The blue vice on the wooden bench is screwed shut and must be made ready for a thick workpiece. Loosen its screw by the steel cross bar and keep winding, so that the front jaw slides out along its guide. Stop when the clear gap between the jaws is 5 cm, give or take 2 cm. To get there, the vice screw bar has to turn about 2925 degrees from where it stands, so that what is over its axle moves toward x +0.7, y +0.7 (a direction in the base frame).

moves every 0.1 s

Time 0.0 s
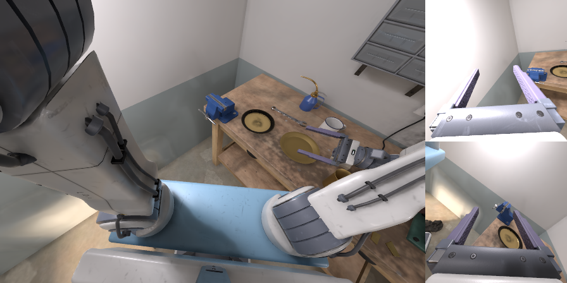C556 R579603321414511549541458581080e607529279 L419538324522512597594525476080e472500267

L500500500500500500495
L501506505500502500500
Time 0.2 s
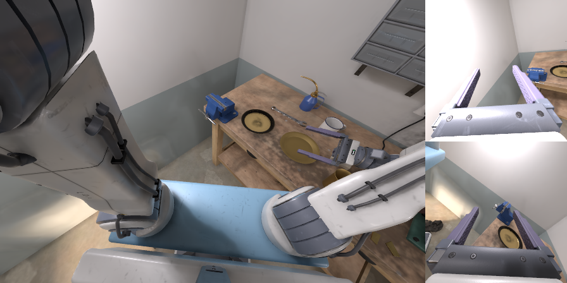C556 R580603321414511549541458581080e607529279 L419538324522512597594525476076e472500267

L501515513500504499490
L503527524500507498500
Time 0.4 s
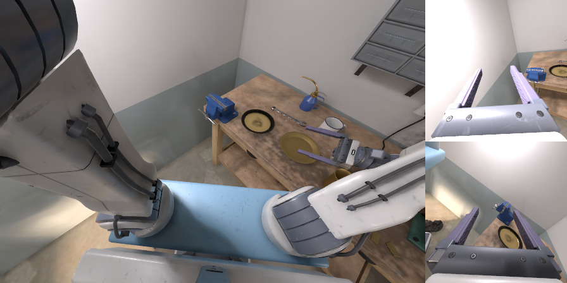C556 R579603321414511549541458581080e607529279 L420541326525512596593525473066e470500266

L505538533499509497490
L508546539499510497500
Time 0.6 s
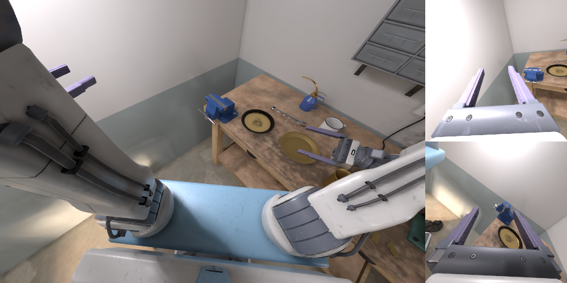C556 R579603321414511549541458581080e607529279 L420546331529511595592524469056e463499265

L510550541498510497491
L512552541497510497500
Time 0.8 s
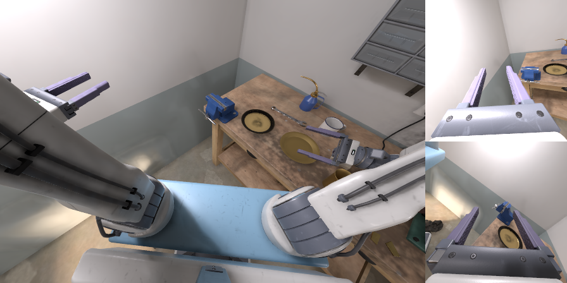C556 R579603321414511549541458581080e607529279 L422555338535512593591522463047e453498266

L515552541496509497490
L518552540496509498500
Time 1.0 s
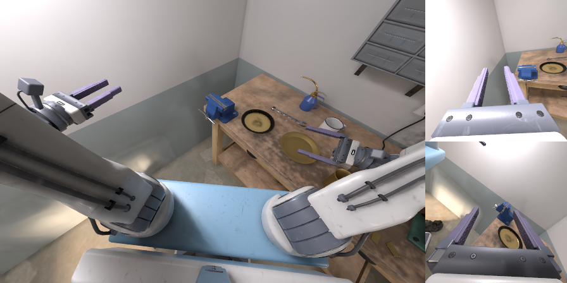C556 R579603321414511549541458581080e607529279 L424564345541513590589519458037e443499270

L520552538496508498491
L522553536495508499500
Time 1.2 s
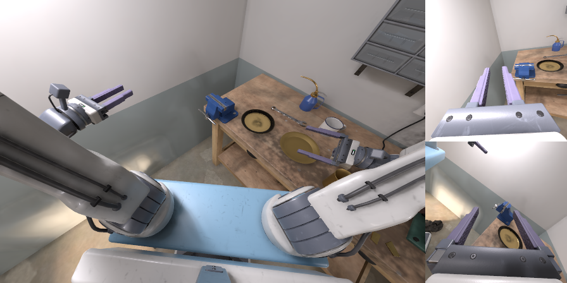C556 R579603321414511549541458581080e607529279 L429575353547514587586516451028e434502277

L523553535495508499491
L526553533494508499500
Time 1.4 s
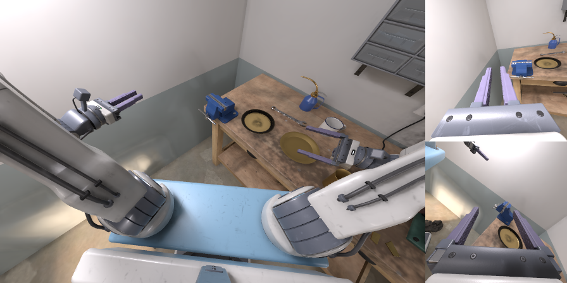C556 R579603321414511549541458581080e607529279 L432582358550516585584515448019e427506285

L528553531494508499491
L530554528494508499500
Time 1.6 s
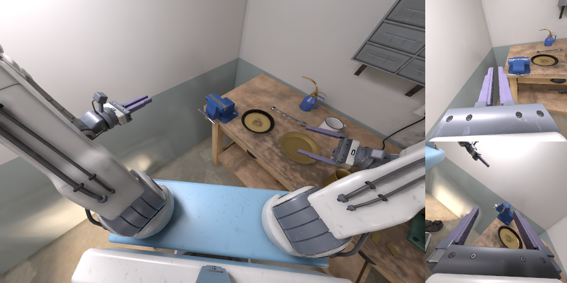C556 R579603321414511549541458581080e607529279 L438593365555519581581512442010e423511294

L531554526494508499490
L533554524494508500500
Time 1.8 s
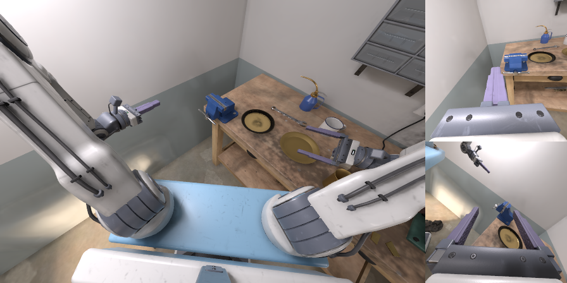C556 R579603321414511549541458581080e607529279 L444603369560522577578509438000e420517303

L534554522494508500500
L536554519494508501500
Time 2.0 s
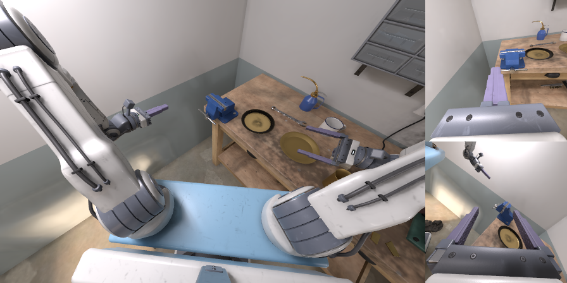C556 R579603321414511549541458581080e607529279 L450612373563524573574507434000e419523312

L536555516494509501500
L537555513493509501500
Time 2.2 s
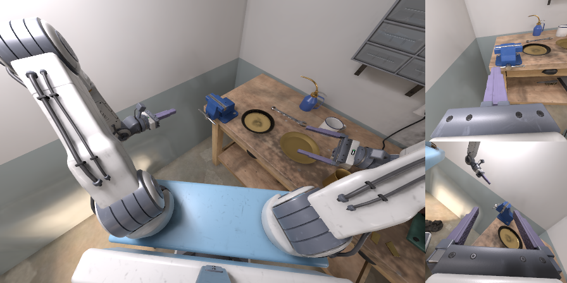C556 R579603321414511549541458581080e607529279 L456622376567528569570505429000e420530320

L538555511493509501500
L535550508494508502500
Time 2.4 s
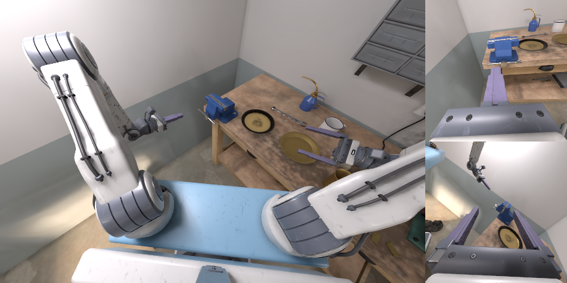C556 R579603321414511549541458581080e607529279 L461629377570530565568503426000e422537327

L529542505495507502500
L519528502
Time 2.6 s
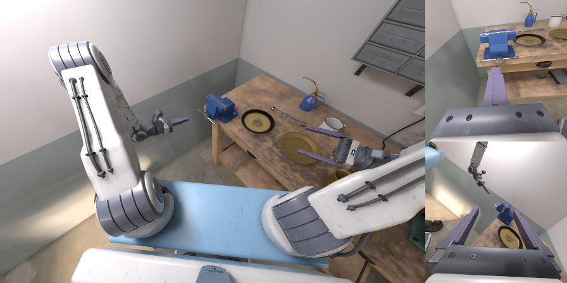C556 R579603321414511549541458581080e607528279 L467637378572533561564501423000e424543332

L510515500498502501500
hold
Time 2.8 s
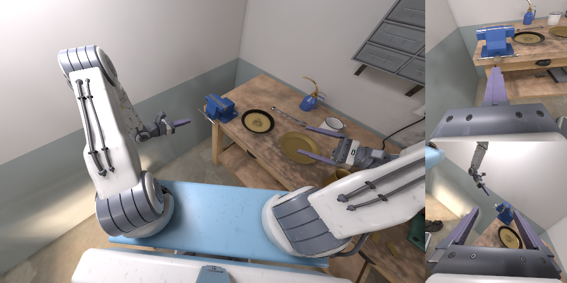C556 R579603321414511549541458581080e607529279 L469641378573534559563500422000e425546334

L501501500
hold
hold
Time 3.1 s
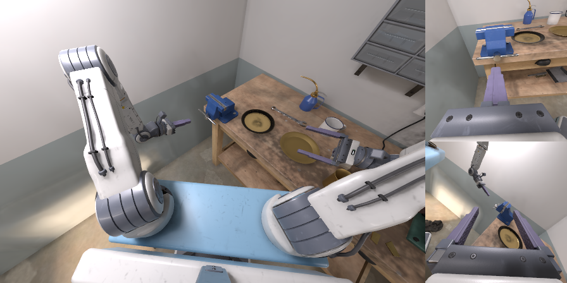C556 R579603321414511549541458581080e607529279 L470641378573534559563500422000e426546334

L505498504
L513496511
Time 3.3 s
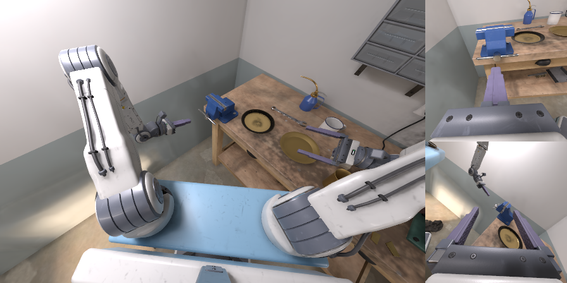C556 R579603321414511549541458581080e607529279 L470641379573534559563500422000e426546334

L523494521
L531492530
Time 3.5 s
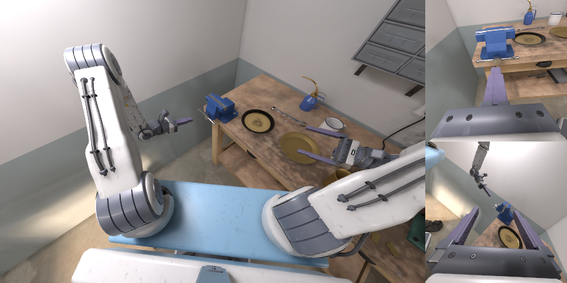C556 R579603321414511549541458581080e607529279 L473640382573534559562500422000e430545335

L534493537
L534494541
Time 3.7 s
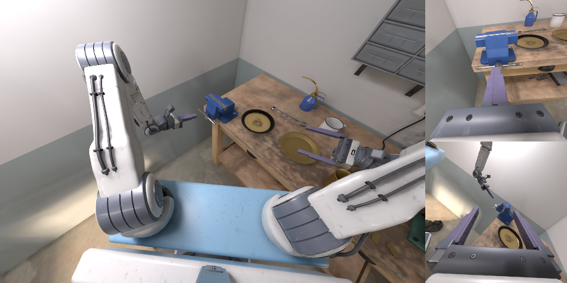C556 R579603321414511549541458581080e607529279 L479639388573534559562500422000e436545337

L527497542
L518501541500499500500
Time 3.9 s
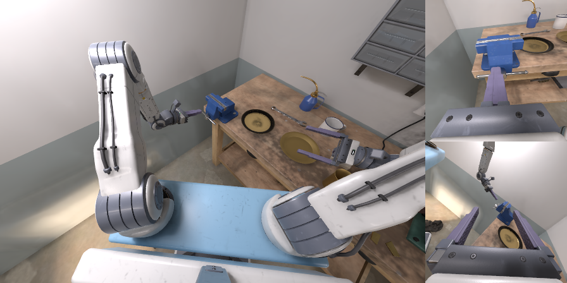C556 R579603321414511549541458581080e607529279 L485638395573534559562500422000e442545339

L506508536
L495516529
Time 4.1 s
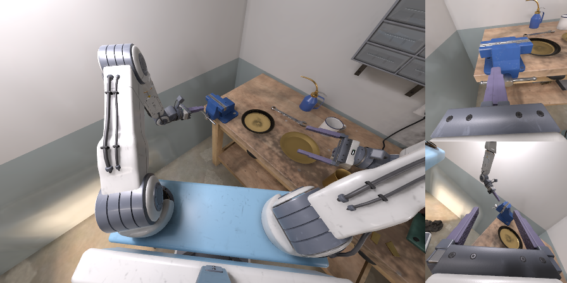C556 R579603321414511549541458581080e607529279 L487639402573534559563500422000e444548340

L489522521
L489525514
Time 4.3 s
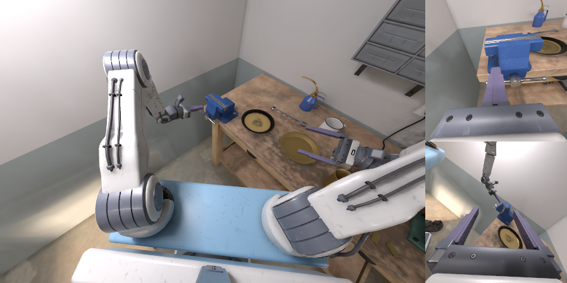C556 R579603321414511549541458581080e607529279 L485642406573534559563500422000e443552342

L492525509
L494525506
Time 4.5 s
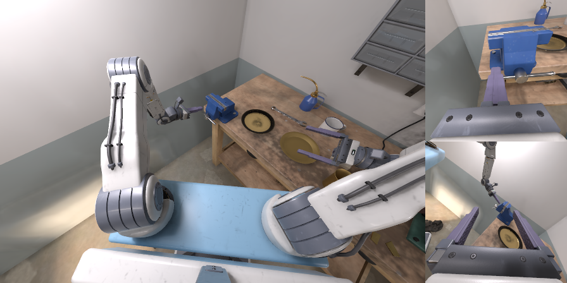C556 R580603321414511549541458581080e607529279 L484647408573534559563500422000e442557343

L497528502
L500533498
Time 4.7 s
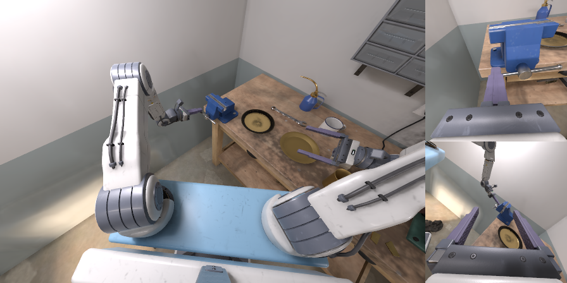C556 R579603321414511549541458581080e607529279 L483651409573534559563500422000e441561345

L506538491
L512541482
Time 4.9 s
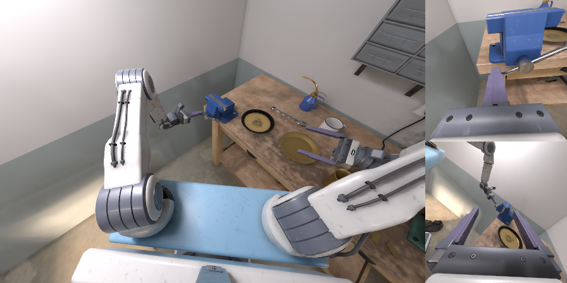C556 R579603321414511549541458581080e607529279 L484655408573533559563500422000e441566346

L523538469
L533530457
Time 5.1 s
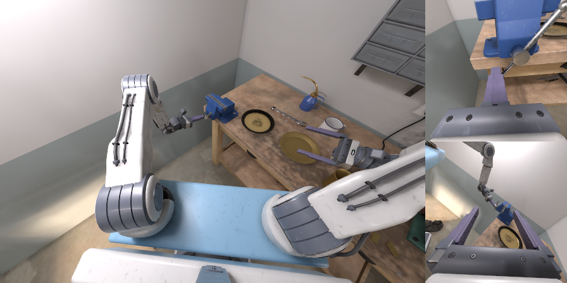C556 R579603321414511549541458581080e607529279 L487663404573533560563500422000e443571347

L539511449
L541490447
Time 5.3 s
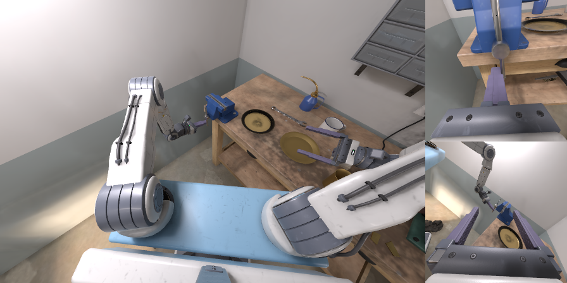C556 R579603321414511549541458581080e607529279 L493666397572533561564501423000e447572347

L535467454
L526448466
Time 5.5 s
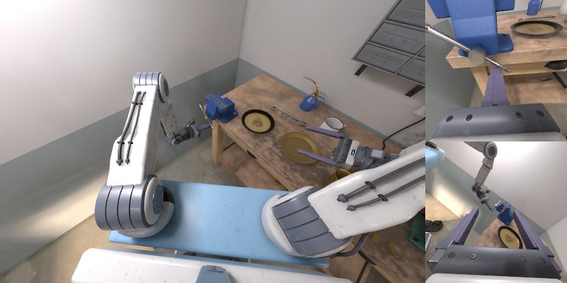C556 R579603321414511549541458581080e607529279 L499662388572534560564500423000e453567347

L509437488
L494435507
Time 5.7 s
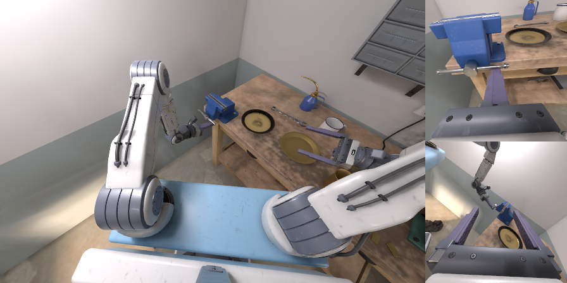C556 R580603320414511549541458581080e607529278 L501652385572535560564500423000e455556344

L479444526
L467458541
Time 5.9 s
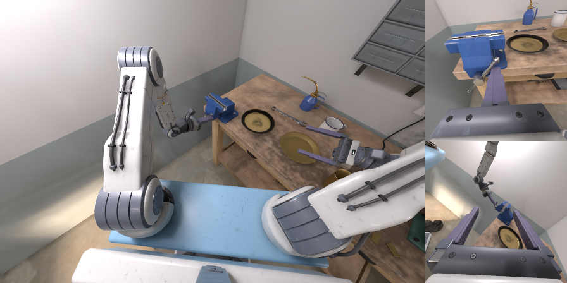C556 R580603320414511549541458581080e607528278 L499645386572536559564500423000e452547341

L460483549
L457508551
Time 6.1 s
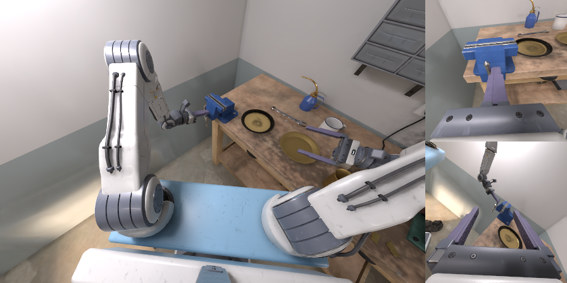C556 R580603321414511549541458581080e607529279 L492639395573536558562499422000e448545340

L462530544
L472551531
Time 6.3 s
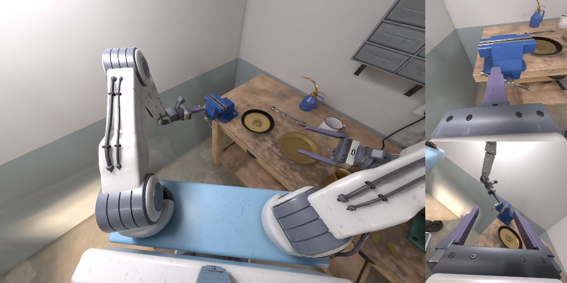C556 R579603321414511549541458581080e607529279 L486643403574535558562500422000e443552342

R500500500 L489562509
L504565490
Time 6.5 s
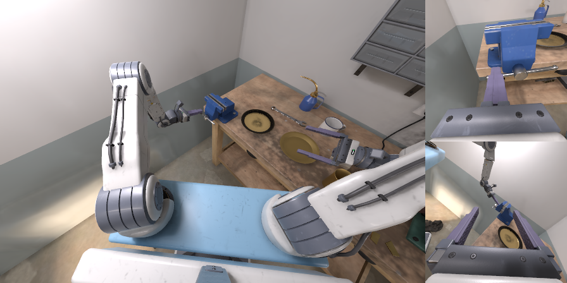C556 R579603321414511549541458581080e607529279 L484652406574533558562500421000e441562345

L519556472
R500500500 L532540457
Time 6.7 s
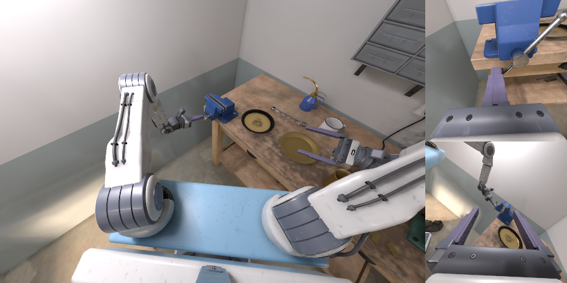C556 R580603321414511549541458581080e607529279 L486662403574533559563500422000e442570346

L539514449
L540490447
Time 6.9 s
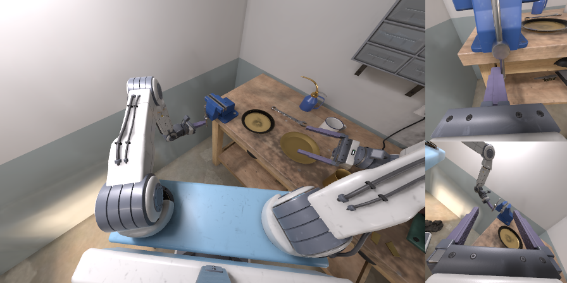C556 R580603321414511549541458581080e607529279 L492666396573533560564500423000e446572347

L535467454
L526448467
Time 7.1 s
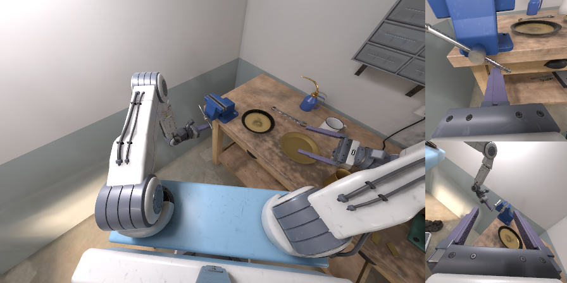C556 R580603320414511549541458581080e607529278 L497662387572534560564500423000e452567347

R500499500 L510437488
L494435507
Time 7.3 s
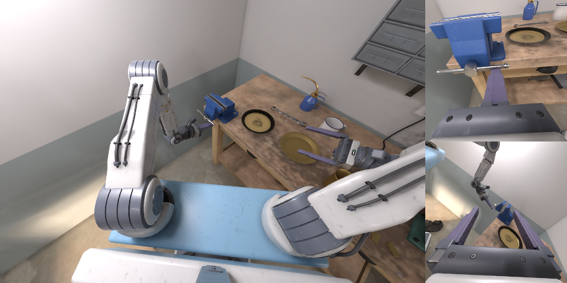C556 R580603320414511549541458581080e607529278 L500652384572535560564500423000e454556344

L479443526
L467458540
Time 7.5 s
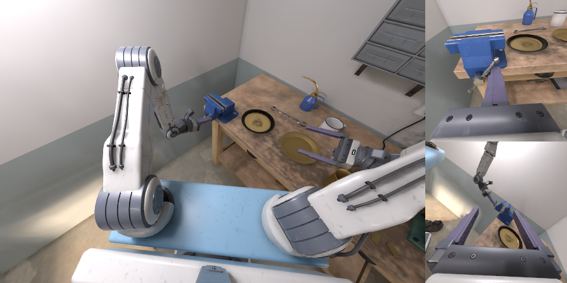C556 R580603321414511549541458581080e607528279 L497643387572536559563500423000e451547341

L460483548
L457509550
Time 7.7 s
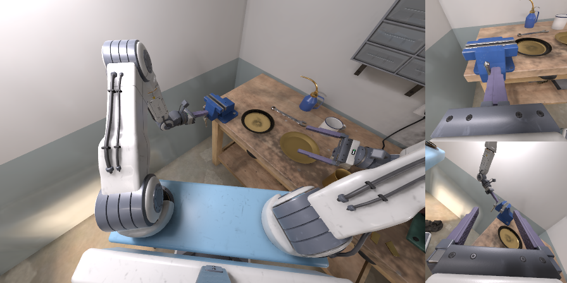C556 R580603321414511549541458581080e607528279 L491639394573536558562499422000e447545339

R500501500 L462531544
L471551532
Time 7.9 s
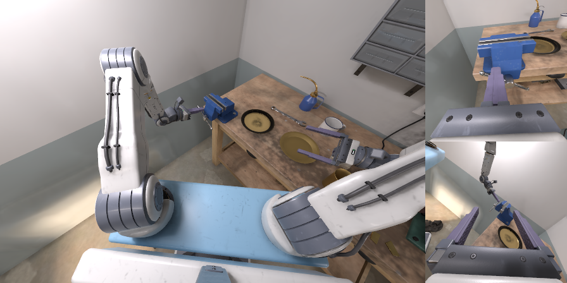C556 R579603321414511549541458581080e607529279 L485643402574535558562500421000e442551341

L488562510
R500500500 L504564490
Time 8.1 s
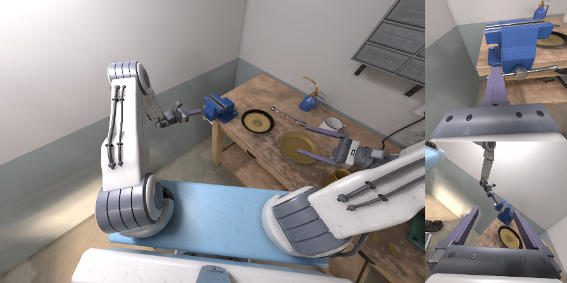C556 R580603321414511549541458581080e607529279 L482652406574533558562500421000e440562344

L519556472
L532540456
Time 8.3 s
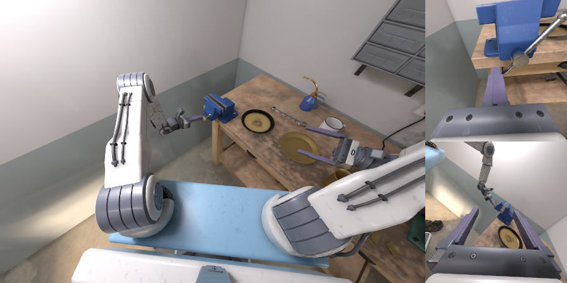C556 R580603321414511549541458581080e607529279 L483660404574533559563500422000e441570346

L539515449
R500499500 L541490447
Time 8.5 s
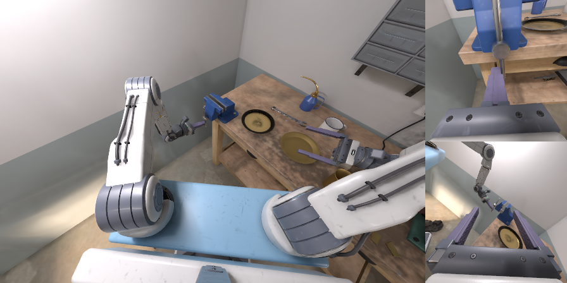C556 R580603321414511549541458581080e607529279 L489666397573533560563500423000e445572347

L535467454
L526447467
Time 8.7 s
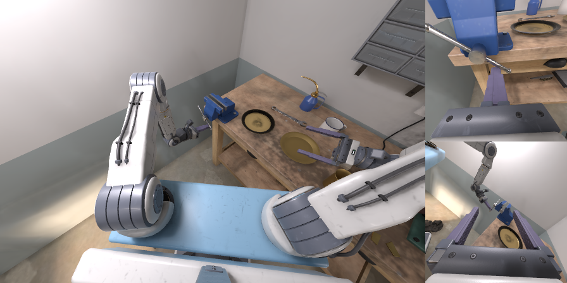C556 R580603321414511549541458581080e607529278 L495663388572534560564500423000e450567346

L510437488
L495435506
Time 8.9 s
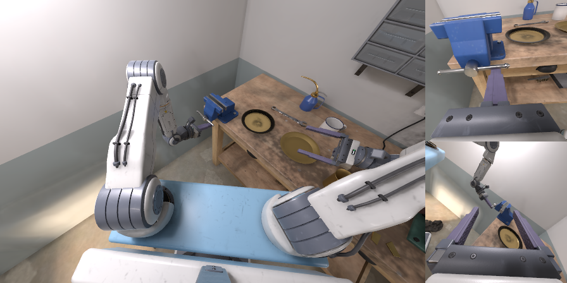C556 R580603321414511549541458581080e607528278 L498652383572535560564500423000e453556344

L479444525
L467458541
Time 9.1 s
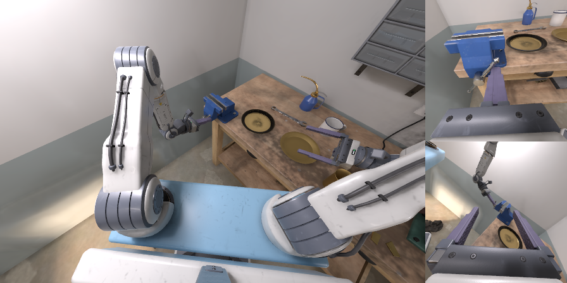C556 R580603321414511549541458581080e607528279 L496643386572536559563500423000e450547340

L459483549
L457508551
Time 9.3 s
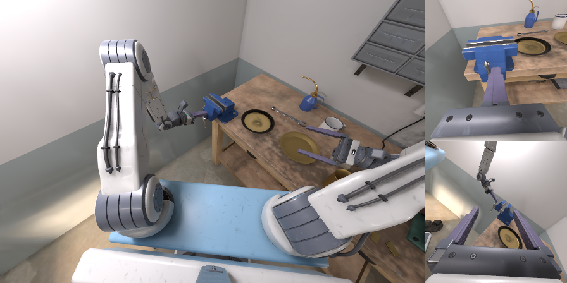C556 R580603321414511549541458581080e607528279 L490639393573536558562499422000e446545339

L462530544
R499501500 L472551531
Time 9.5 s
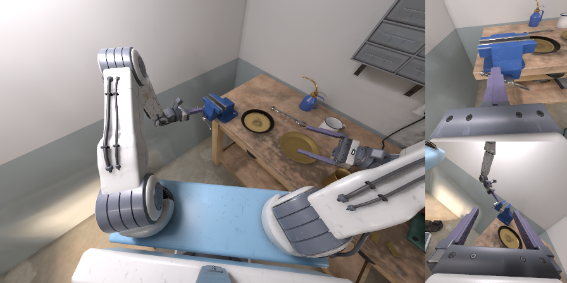C556 R579603321414511549541458581080e607528279 L484643401574535558562500422000e441551341

L489562509
L504565490
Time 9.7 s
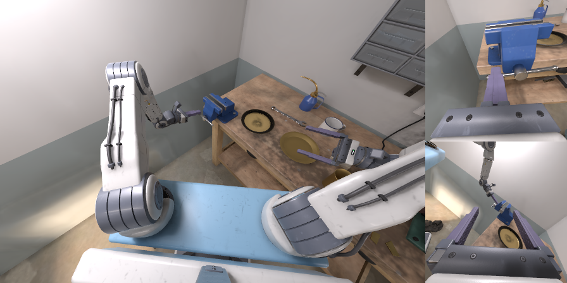C556 R579603321414511549541458581080e607529279 L481650404574534558562500421000e439561344

L519556472
L532541457499499501500
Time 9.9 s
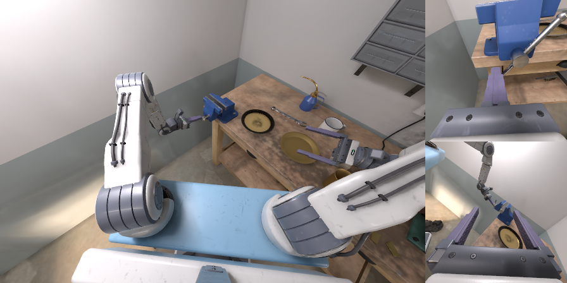C556 R579603320414511549541458581080e607529279 L483662401574533559563500422000e440570346

L539514449
R501499500 L541490447
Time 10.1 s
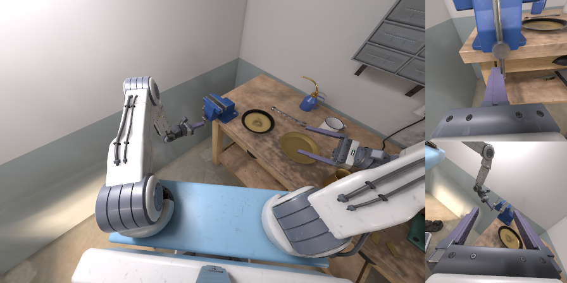C556 R579603320414511549541458581080e607529279 L489666394573533560564500423000e444572347

L535467454
R500499500 L525447467
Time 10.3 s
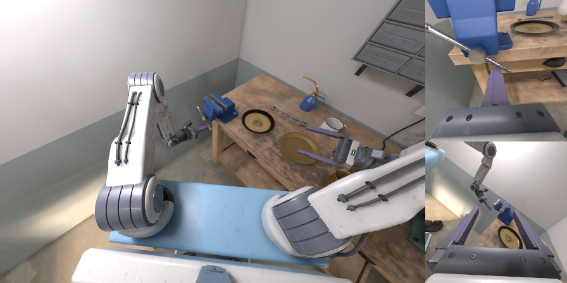C556 R580603320414511549541458581080e607529278 L495662385573534560564500423000e449567346

L509437488
L494435507
